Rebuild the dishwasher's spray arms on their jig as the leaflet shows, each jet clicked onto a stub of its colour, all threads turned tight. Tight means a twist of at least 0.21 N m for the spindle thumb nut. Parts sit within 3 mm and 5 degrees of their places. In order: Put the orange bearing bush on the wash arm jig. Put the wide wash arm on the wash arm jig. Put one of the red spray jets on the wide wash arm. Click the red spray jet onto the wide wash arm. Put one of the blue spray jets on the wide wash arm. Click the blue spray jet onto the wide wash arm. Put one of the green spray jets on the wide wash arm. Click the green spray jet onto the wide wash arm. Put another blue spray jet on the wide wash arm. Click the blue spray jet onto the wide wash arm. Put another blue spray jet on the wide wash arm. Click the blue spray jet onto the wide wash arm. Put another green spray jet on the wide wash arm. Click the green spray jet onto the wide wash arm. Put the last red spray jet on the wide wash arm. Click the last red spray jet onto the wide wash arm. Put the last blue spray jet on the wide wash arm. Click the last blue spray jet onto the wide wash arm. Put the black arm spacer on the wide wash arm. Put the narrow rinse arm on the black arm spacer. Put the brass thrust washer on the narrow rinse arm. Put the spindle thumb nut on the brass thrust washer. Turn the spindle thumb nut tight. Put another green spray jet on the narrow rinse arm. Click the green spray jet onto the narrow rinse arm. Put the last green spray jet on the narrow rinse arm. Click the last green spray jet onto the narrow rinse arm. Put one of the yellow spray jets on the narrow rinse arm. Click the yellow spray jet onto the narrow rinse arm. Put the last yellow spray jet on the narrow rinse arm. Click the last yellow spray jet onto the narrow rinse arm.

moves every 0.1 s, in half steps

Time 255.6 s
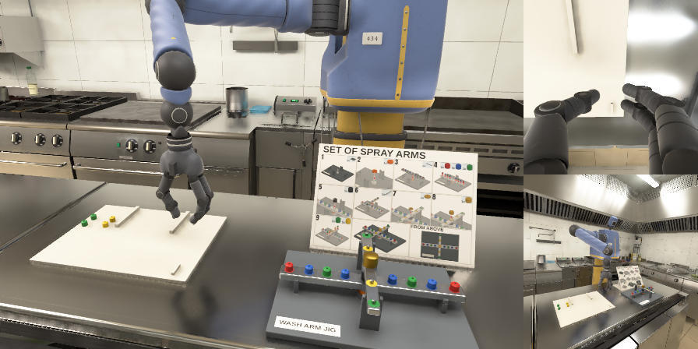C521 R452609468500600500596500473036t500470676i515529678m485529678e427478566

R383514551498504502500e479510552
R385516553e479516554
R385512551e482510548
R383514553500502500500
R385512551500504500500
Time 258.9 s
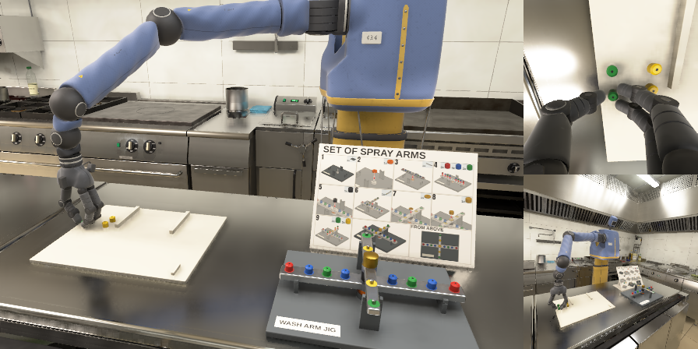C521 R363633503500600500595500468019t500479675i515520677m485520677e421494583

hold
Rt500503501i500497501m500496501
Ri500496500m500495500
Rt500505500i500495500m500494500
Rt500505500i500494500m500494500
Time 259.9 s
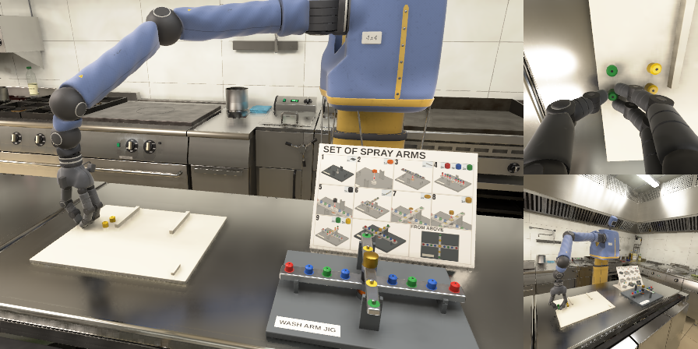C521 R363633503500600500595500468007t500484677i515515678m485513678e421494583

hold
R506484501
R510474498
R523462490
R539458481
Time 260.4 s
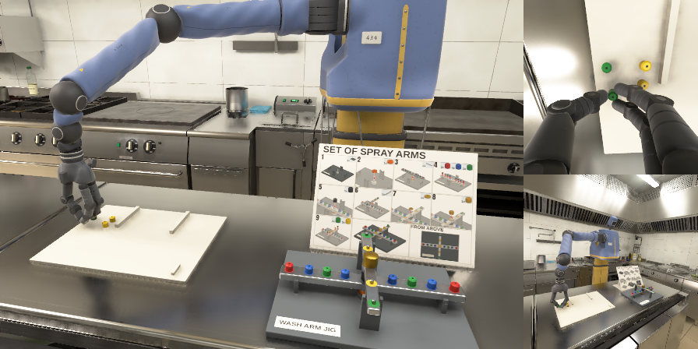C521 R365629502500600500595500468007t500484677i515515678m485513678e421491585

R565458466
R587466452e506484477
R601474442500498500500
R609480438
R609486440502498498500
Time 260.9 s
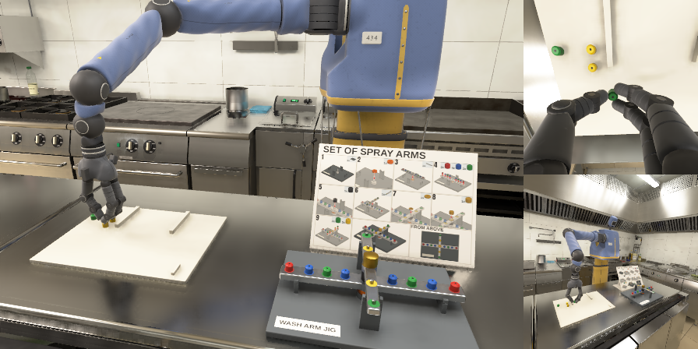C521 R391621487499600499595501468007t500484677i515515678m485513678e421487583

R609486440502496498500
R609484438e519498444
R609484438500498500500e522496441
R609482438e522502439
R609484440500498498500e526500439
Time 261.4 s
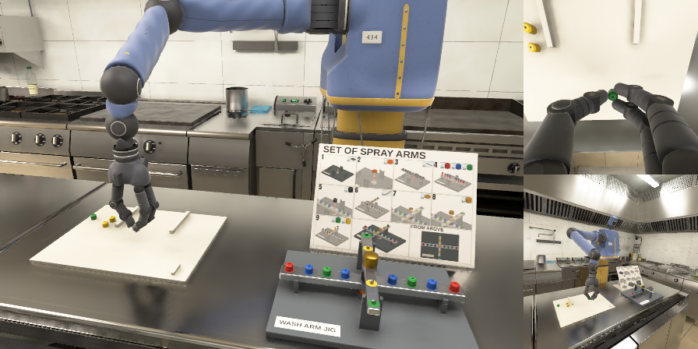C521 R419618470499600500596501470007t500484677i515515678m485513678e425485571

R609488440e527506434
R609482436500498498500e533500431
R609484438500496500500
R609482438
R609482438
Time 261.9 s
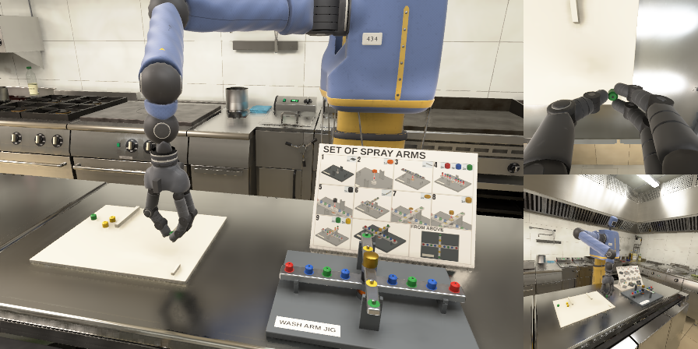C521 R448614452499600500596501473007t500484677i515515678m485513678e433485554

R609484440500498498500e544502425
R609484438e550500424
R609484438498498500500e552502426
R611484438500496500500e558508423
R609484440e563506422
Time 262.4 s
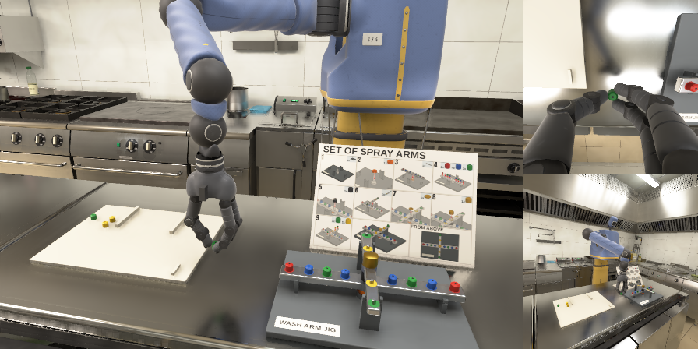C521 R474611437500600500597500475007t500484677i515515678m485513678e446484534

R607484441500498500500e564506424
R609482438498498500500e568502425
R609488440e574510426
R609482436498498500500e579506427
R609486438498498500500e583508429
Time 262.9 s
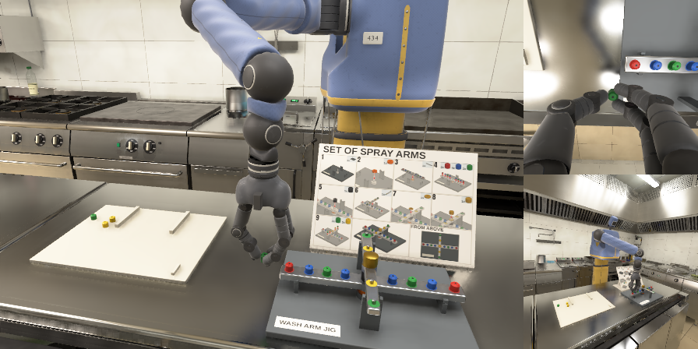C521 R506608418500600500597500477007t500484677i515515678m485513678e465484515

R609484440500496500500
R609482440
R611484440498498500500
R609484438498498500500e613484436
R605484441498498500500e618480441
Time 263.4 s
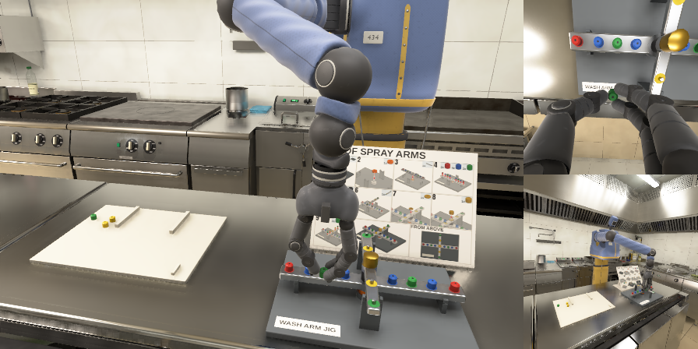C521 R535605401500600500598500479007t500484677i515515678m485513678e491483498

R598484444498498500500e611496448
R582494457
R559500467
R541500477
R527508489
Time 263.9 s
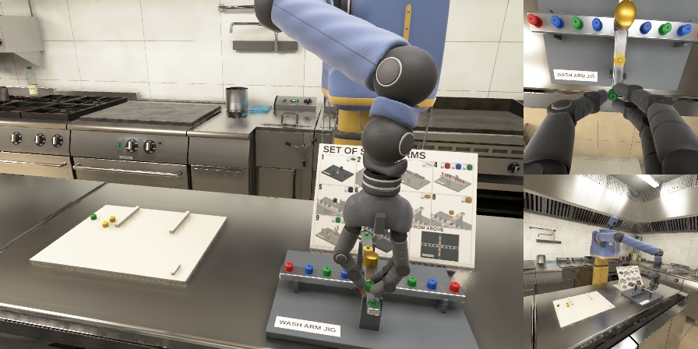C521 R552604391500600500598500480007t500484677i515515678m485513678e512484489

R517508495
R510504498
hold
hold
hold
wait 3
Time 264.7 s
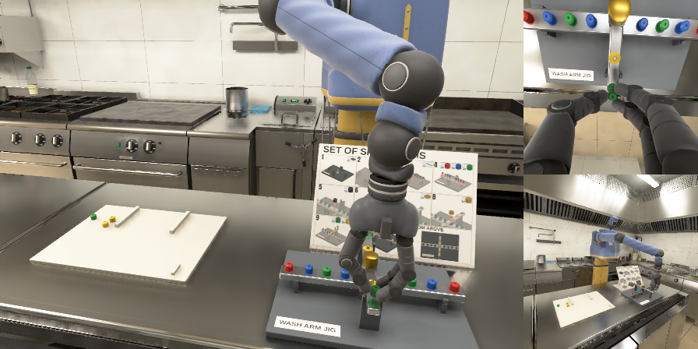C521 R554606390500600500598500480007t500484677i515515678m485513678e515485488

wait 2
R501504504
R501512506
R503516506
R503514504
R503512504
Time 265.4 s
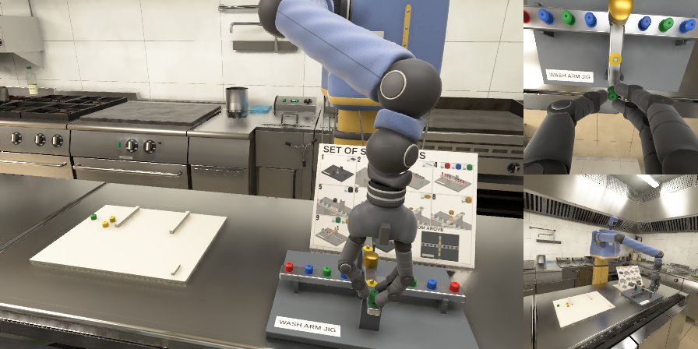C521 R553609391500600500598500480007t500484677i515515678m485513678e515487488

R503510504
R502506502
R502500502
hold
hold
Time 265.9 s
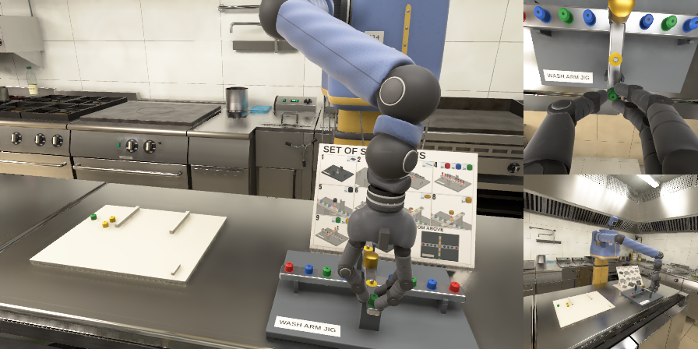C521 R554611391500600500598500480007t500485677i515515678m485513678e515488488

Ri500499500m500498499
R503496504t500501500m500499500
R503494504t500499500i500501500m500501500
R502492502t500498500i500502500m500503500
R502482502t500496500i500504500m500504500
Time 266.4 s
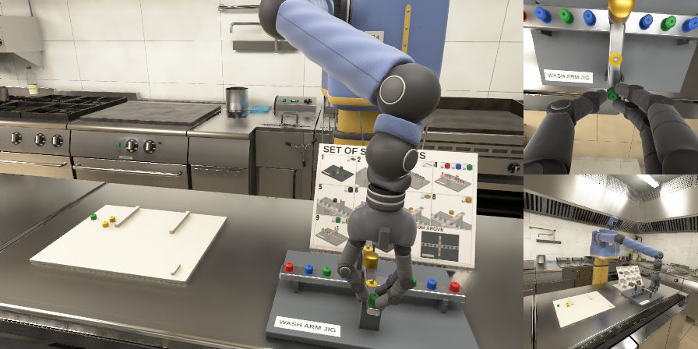C521 R554610391500600500598500480010t500483677i515516678m485515678e515488488

R505474503t500495500i500505500m500505500
R513470502t500494500i500506500m500508500
R520476500i500504500m500506500
R532486496
R536496496
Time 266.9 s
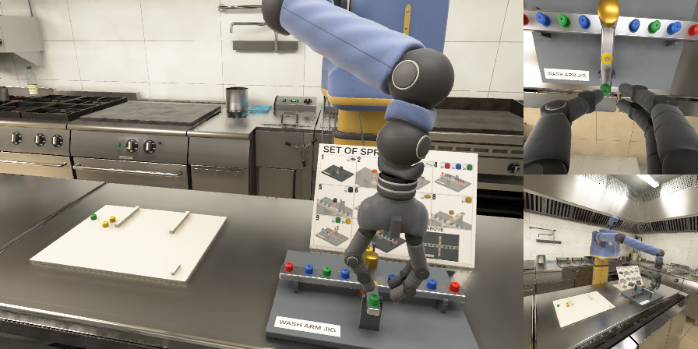C521 R558605390500600500598500480023t500476677i515522678m485522679e517485487

R528504497
R512510500
R503512504
R499512504
R501514504t500499500
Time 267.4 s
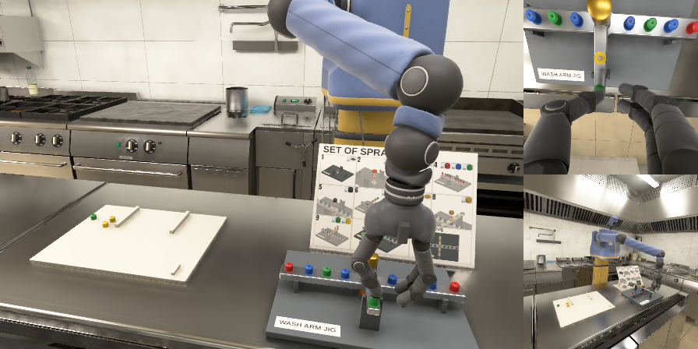C521 R560607389500600499598500480022t500478676i515522678m485523679e520487487

R501518504
R501524504
R501528504t500497502
hold
Rt500495503
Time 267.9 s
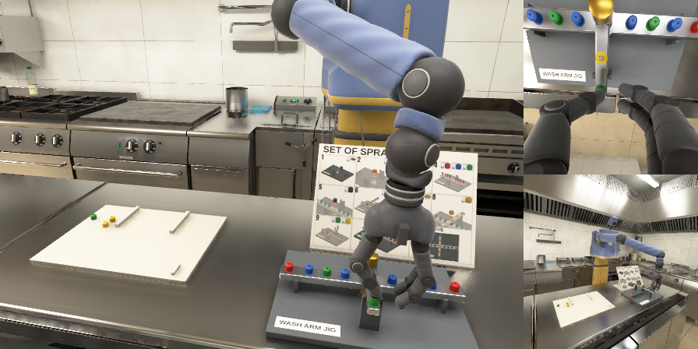C521 R560608389498600500598502480021t500479674i515522678m485523679e522488486

Rt500494504
Rt500493504
R503522504
R503508504t500492505
R501494506t500491505
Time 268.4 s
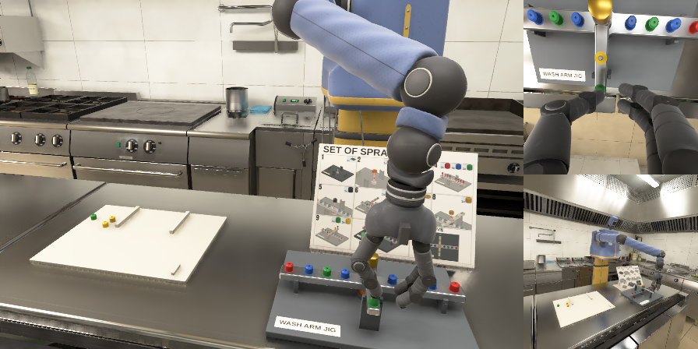C521 R560608389498600500598502480022t500478676i515522678m485523679e523488486

R490480512e470486505
R472472523e451480513
R446472540t500500499e427478521
R427482556t500504498
R410496565t500505498
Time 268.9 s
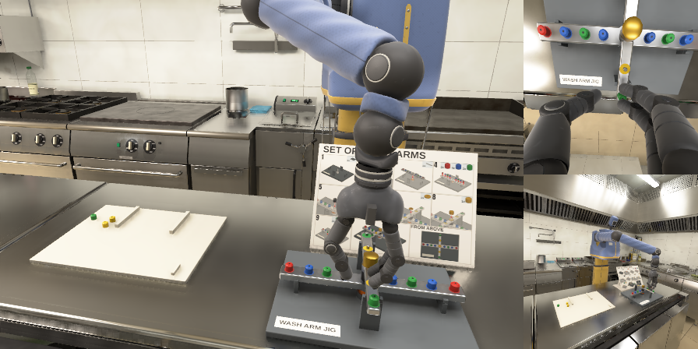C521 R549603396500600499598500480027t500473678i515522678m485523679e505482492

R402508568
R398510569t500502499
R400510568
R398508569
R399508571e419494559
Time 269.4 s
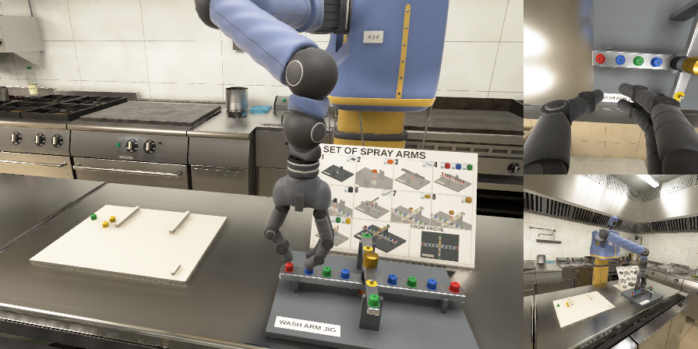C521 R522606414500600499598500480024t500476677i515522678m485523679e476482507

R399510571e425492558
R399508571e426500562
R398506567e430502563
R399512571e434508564
R399508571e436506566
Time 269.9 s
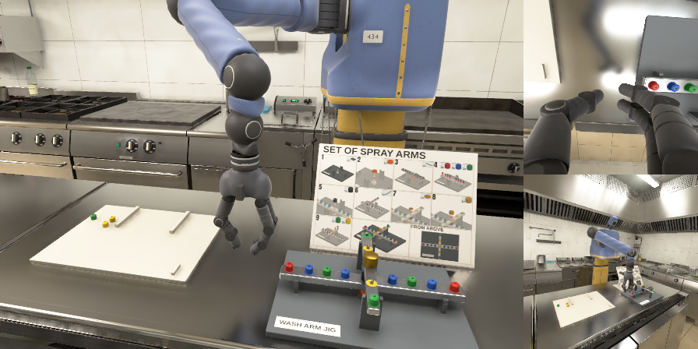C521 R491609434500600499598500480024t500477677i515522678m485523679e454480526

R399508571e441504569
R401514570e445508569
R400512568e447508570
R398510569
R399508571
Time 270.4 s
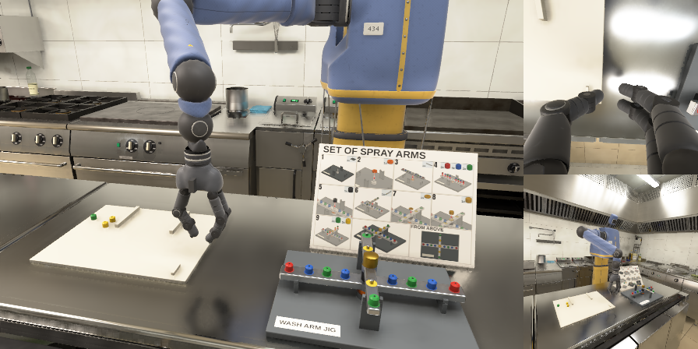C521 R463613453500600499598500480024t500476677i515522678m485523679e438480546

R398502569
R401508570
R400508568
R398508569
R398508569
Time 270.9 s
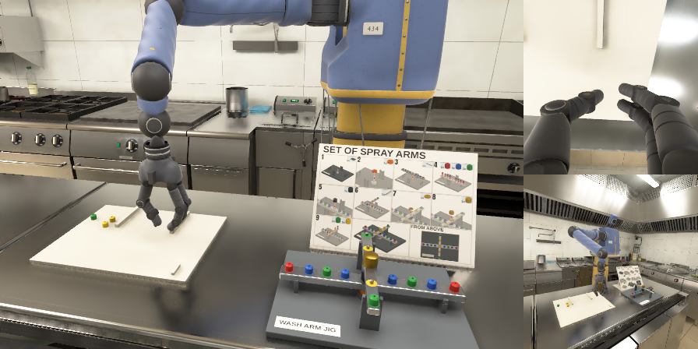C521 R434616471500600499598500480024t500476677i515522678m485523679e427481567

R399508571
R400508568
R400508568
R398508569
R399508571
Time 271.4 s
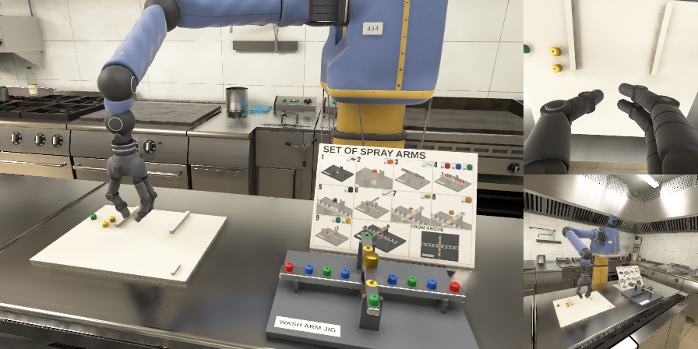C521 R406619489500600499598500480024t500476677i515522678m485523679e421483585

R399508571
R398506569e490522538
R400506568e492522534
R401508570e492518526
R411506560e496512513
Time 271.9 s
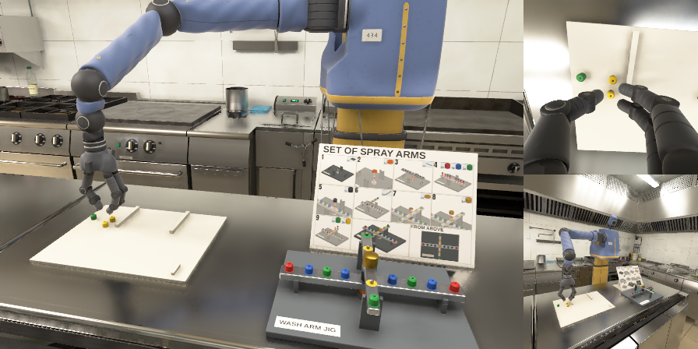C521 R379623507500600499598500480024t500476677i515522678m485523679e418486598

R424508552e498510498
R444508538e500510488
R462510529
R479512518
R490512510
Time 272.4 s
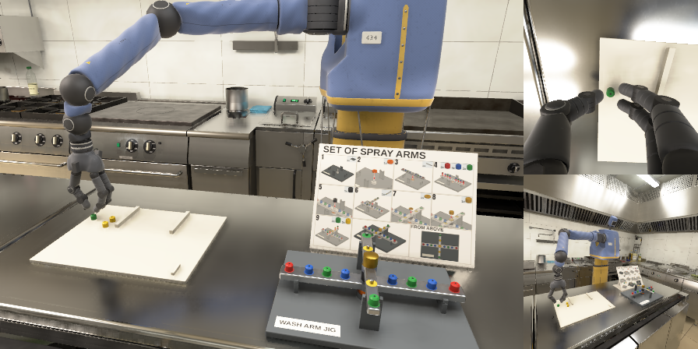C521 R367626515500600499598500480024t500476677i515522678m485523679e417488600

R497506505
R503500504500498500500
hold
hold
hold
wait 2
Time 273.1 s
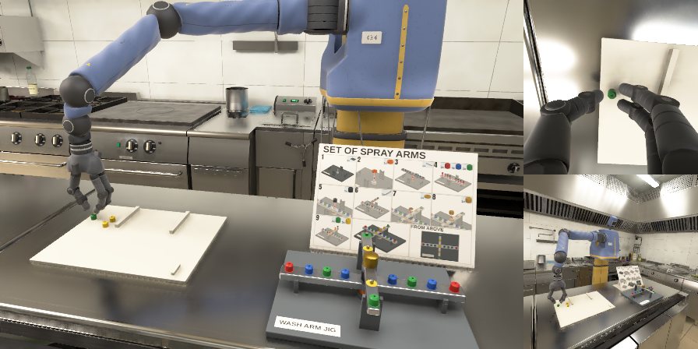C521 R366627515500600499598500481024t500476677i515522678m485523679e417488599

R501502496
R500508490
R500514490
R501518496
R502516502
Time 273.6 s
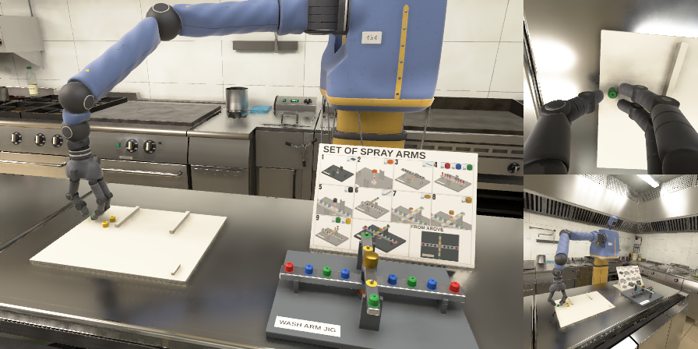C521 R366632513500600500598500481024t500476677i515522678m485523679e418490595

R502510502
R502502502
hold
hold
Rt500505500i500495500m500494500
hold
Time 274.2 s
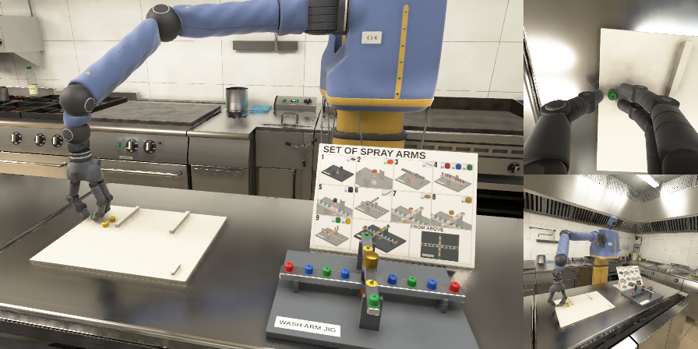C521 R365633513500600499598500481022t500477677i515522678m485522679e418491595

Rt500505500i500495500m500494500
Rt500505500i500494500m500494500
Rt500505500i500495500m500495500
Rt500502499i500498499m500497499
Rt500502499i500499499
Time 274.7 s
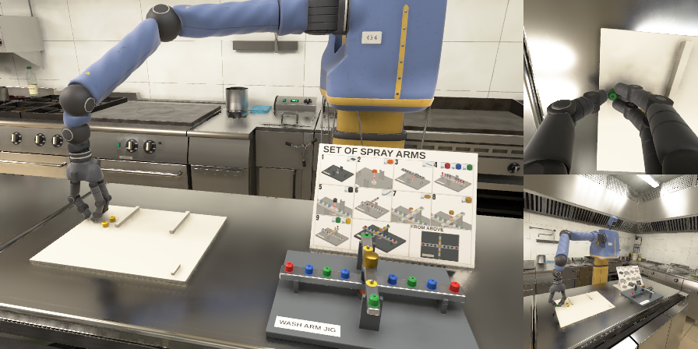C521 R365633513500600499598500481008t500484677i515515679m485514679e418491595

Rt500503499i500497499m500498499
hold
hold
hold
R504486501
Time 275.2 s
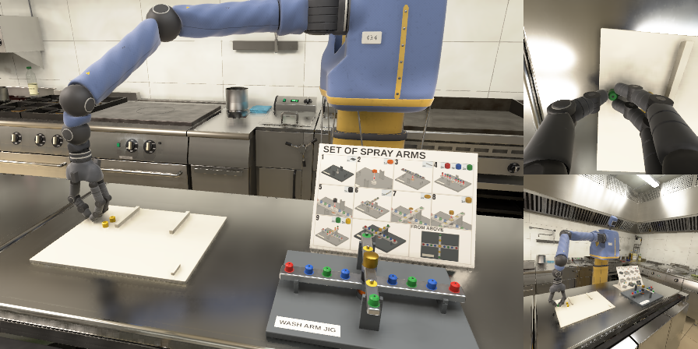C521 R365633513500600499598500481007t500484677i515515678m485513678e418491595

R508476501
R524464498
R541456493
R566458482
R589466474
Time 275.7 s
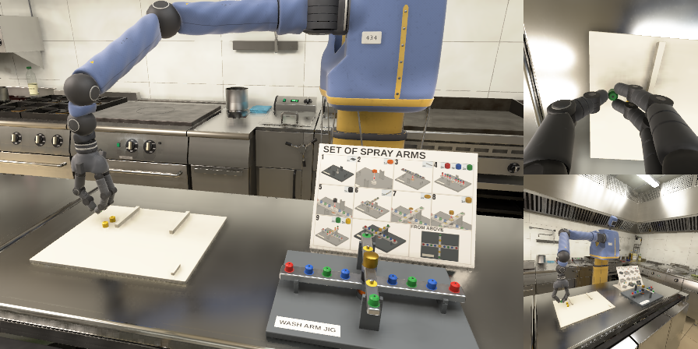C521 R374625511500600499598500481007t500484677i515515678m485513678e417487600

R603476472502500500500e500490490
R605482471e501490484
R608484467
R608486469
R609486471
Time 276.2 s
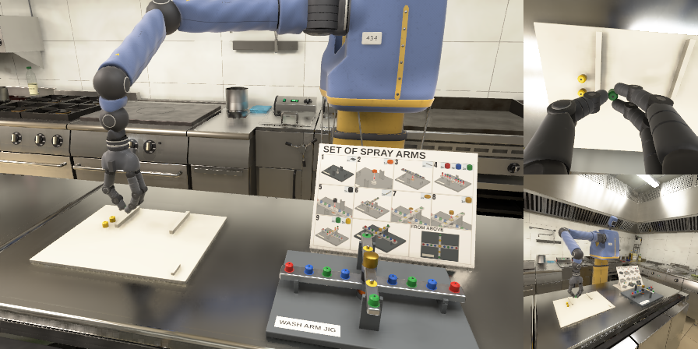C521 R401620502499600500598501481007t500484677i515515678m485513678e417485600

R609486471e505498469
R608484469e506494462
R608484469e507498460
R606486469e508496456
R608486469
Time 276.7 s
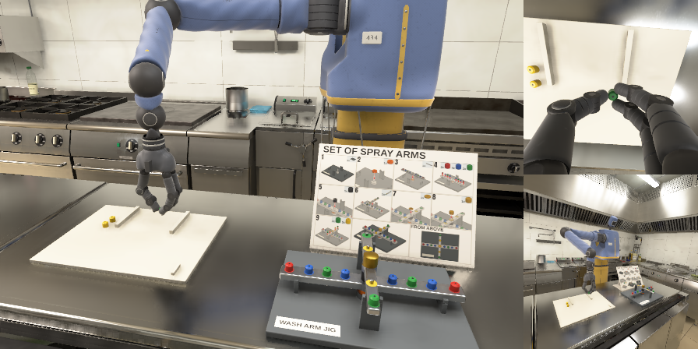C521 R430617494499600500598501480007t500484677i515515678m485513678e419484591

R608484469
R609486471
R608486469e518498442
R606486469e519494438
R606484469e521496437
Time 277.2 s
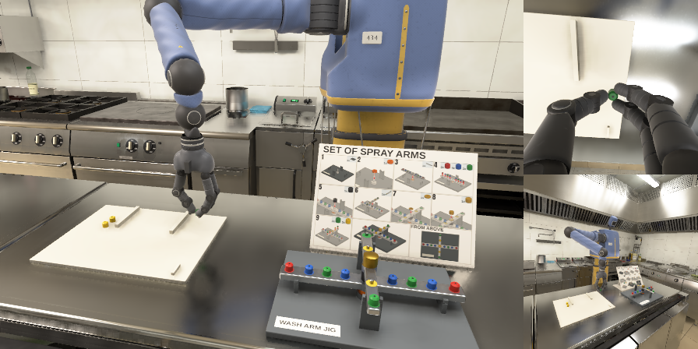C521 R458614485500600500598500481007t500484677i515515678m485513678e423482577

R609484471e525498435
R606484469
R606484469
R608486469
R608486469500500500500e538500426
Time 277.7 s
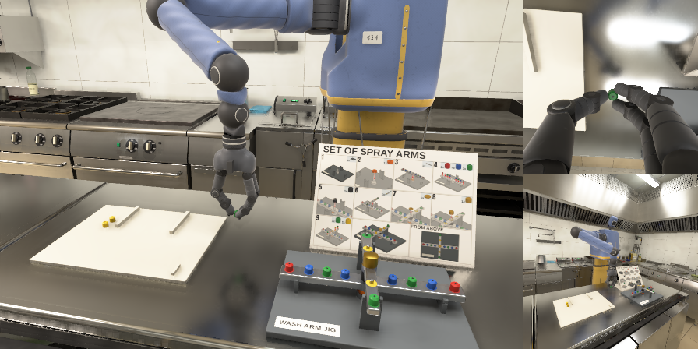C521 R487611476500600500598500480007t500484677i515515678m485513678e431482558

R608486469e543498423
R609484471e546498425
R608484469e548502427
R608486469e554504426
R607488471e556500427
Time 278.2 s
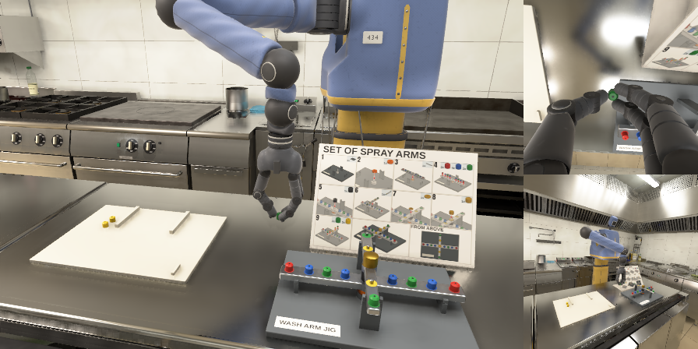C521 R513608468499600500598501480007t500484677i515515678m485513678e444481537

R608484469
R608484469
R609488471
R606486469e568502435
R606486469e572498435
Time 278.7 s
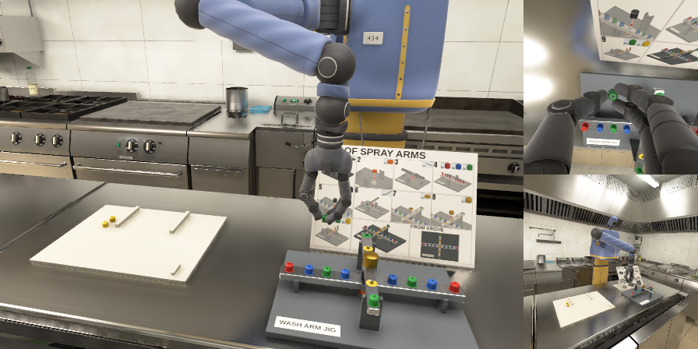C521 R544605459500600500598500480007t500485677i515515678m485513678e463481518

R597490473e567500443
R585492477
R564502485
R545500488
R527506493
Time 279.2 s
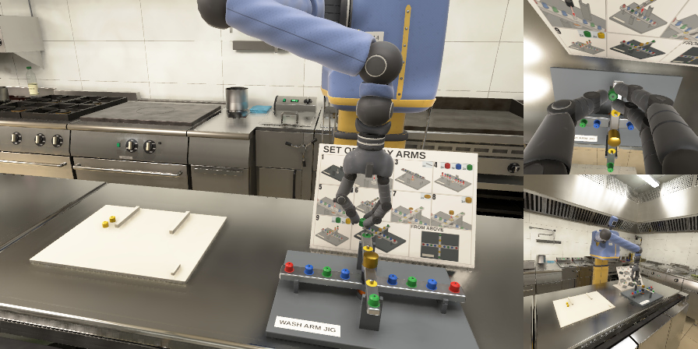C521 R564604453500600500598500481007t500485677i515515678m485513678e478482506

R516508497
R510506500
hold
hold
hold
hold
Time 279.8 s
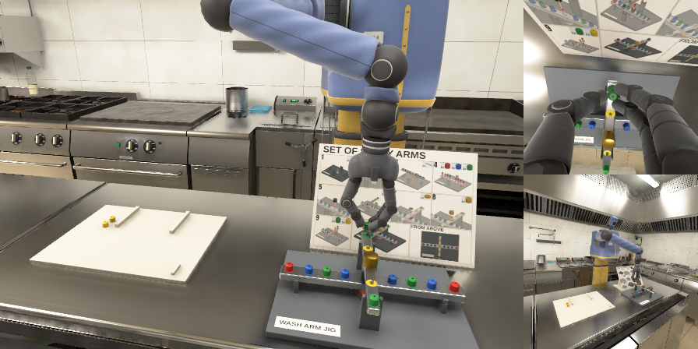C521 R566606452500600500598500481007t500485677i515515678m485513678e480483505

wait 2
R500502502
R500508500
R502512502
R502512502
R502510502
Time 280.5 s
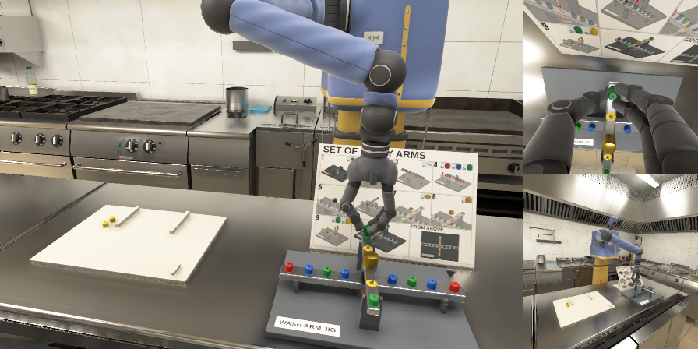C521 R566609452500600500598500480007t500485677i515515678m485513678e480485504

R502508502
R502504502
hold
hold
R502496502m500499500
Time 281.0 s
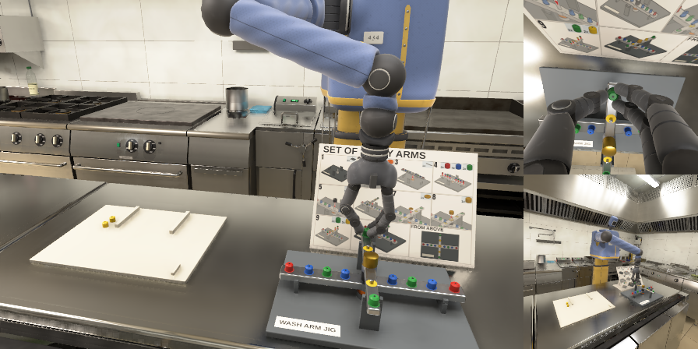C521 R566610452500600500598500480007t500485677i515515678m485513678e480486504

Rt500501500i500499500
R502494502t500499500i500501500m500501500
R502492502t500498500i500502500m500502500
R504484501t500496500i500504500m500504500
R506474501t500495500i500505500m500505500
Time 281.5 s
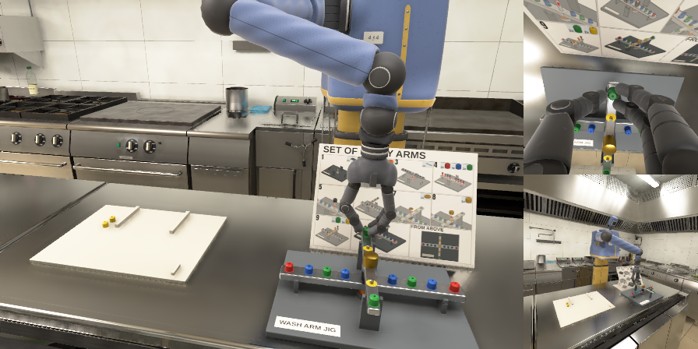C521 R566609452500600500598500480011t500482677i515517679m485515678e480485505

R512472500t500494500i500506500m500508500e505478495
R520476500m500506500e520464488
R532486498e531466482
R536496496e533482480
R528504497
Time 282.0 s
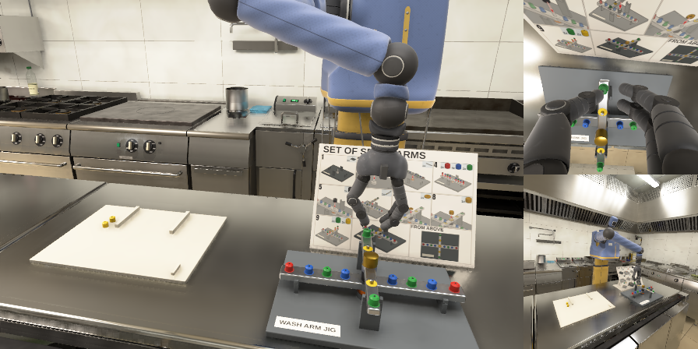C521 R572605451500600500598500481024t500476677i515523679m485522678e485478501

R512510498
R501518504
R498510502
R501510504
R501516504
